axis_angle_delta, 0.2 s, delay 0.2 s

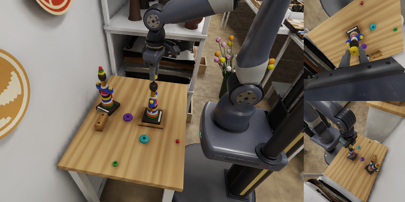R 407 -13 263, 0 0 -100, 17 99 0, 28. Base. Camera 310 577 677, 12 -72 -68, -98 -19 2

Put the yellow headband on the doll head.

position: 0.0 -0.1 -2.3; rotation: 0.81 -0.51 0.28 0.1; gripper: 1.9
base: 0.0 0.0 0.0
